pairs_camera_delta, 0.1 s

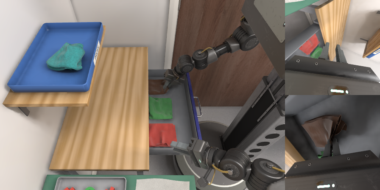R 141 -50 1140, -41 55 72, 91 27 31, 4. L 124 195 705, -74 -6 66, -42 -73 -54, 22. Base. Camera 1557, -2 -61 -79

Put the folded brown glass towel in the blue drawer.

R: position x=+2 y=-1 z=+0 rotation rx=-0.2 ry=+1.2 rz=-0.9 grip=+19 | L: position x=+0 y=+0 z=+0 | base forward=+0 left=+0 turn_left=+0.0
